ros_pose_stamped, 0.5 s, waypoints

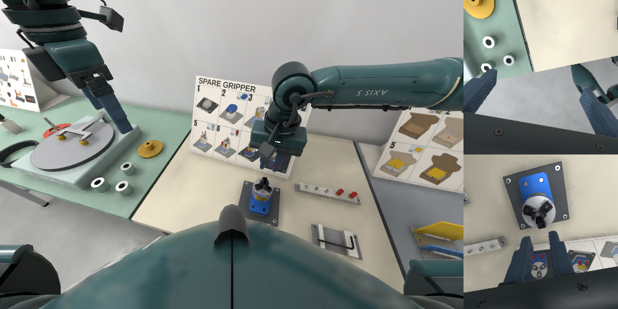R 362 -98 1022, 0 0 -100, 26 97 0, 22. L 370 239 1174, 0 2 -100, -65 -76 -1, 110. Base. Head 0 48. Camera 108 0 1345, 67 0 -74, 0 -100 0
right_pose: {position: {x: 0.3618, y: -0.0984, z: 1.0221}, orientation: {x: -0.130, y: -0.991, z: 0.001, w: 0.000}}
right_gripper: {position: 0.0224}
left_pose: {position: {x: 0.3701, y: 0.2392, z: 1.1741}, orientation: {x: -0.938, y: 0.347, z: 0.005, w: 0.007}}
left_gripper: {position: 0.1100}
base: {forward: 0.0000, left: 0.0000, turn_left: 0.000}
head: {pan: 0.002, tilt: 0.838}

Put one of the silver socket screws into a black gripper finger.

right_pose: {position: {x: 0.3617, y: -0.0984, z: 1.0218}, orientation: {x: -0.130, y: -0.991, z: 0.001, w: 0.001}}
base: {forward: -0.0478, left: 0.0069, turn_left: -0.139}
head: {pan: 0.003, tilt: 0.838}
